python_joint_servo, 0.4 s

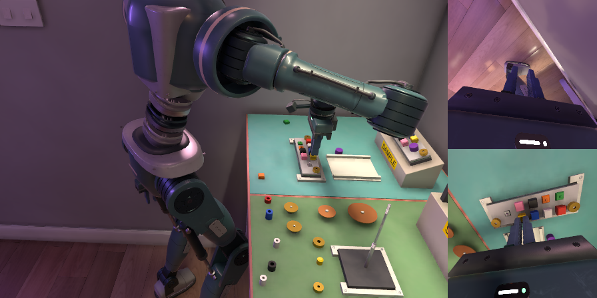R joints 72 58 -99 124 -112 76 -75, 340 -217 858, 0 0 -100, 58 82 0, 5. L joints 6 2 147 27 164 23 138, -7 319 404, -3 -1 -100, 100 1 -3, 21. Torso joints 429. Base. Camera -357 -784 1454, 45 69 -57, 84 -54 1
right.servo_j([1.263, 1.013, -1.730, 2.166, -1.951, 1.323, -1.314])
right.gripper.move(0.005)
left.servo_j([0.111, 0.028, 2.561, 0.477, 2.857, 0.401, 2.415])
left.gripper.move(0.021)
torso.move(0.429)
base.move(0.000, 0.000, 0.000)

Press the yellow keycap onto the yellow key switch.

right.servo_j([1.254, 1.010, -1.734, 2.158, -1.961, 1.313, -1.316])
right.gripper.move(0.007)
